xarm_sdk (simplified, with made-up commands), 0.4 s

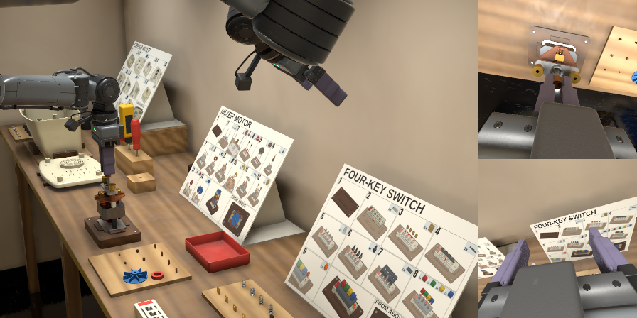R 471 -281 476, 74 -16 -65, -28 -95 -9, 94. L 368 348 184, 1 0 -100, -25 -97 0, 14. Base. Camera -417 -1061 720, 63 72 -31, 75 -66 0
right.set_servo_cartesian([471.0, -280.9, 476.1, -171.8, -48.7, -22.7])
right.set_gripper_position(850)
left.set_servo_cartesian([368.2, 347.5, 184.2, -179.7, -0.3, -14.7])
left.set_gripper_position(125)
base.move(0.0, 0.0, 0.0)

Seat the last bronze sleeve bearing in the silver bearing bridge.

right.set_servo_cartesian([471.1, -281.1, 476.3, -171.8, -48.7, -22.7])
left.set_servo_cartesian([368.3, 347.7, 162.8, -179.7, -0.3, -14.2])
left.set_gripper_position(62)
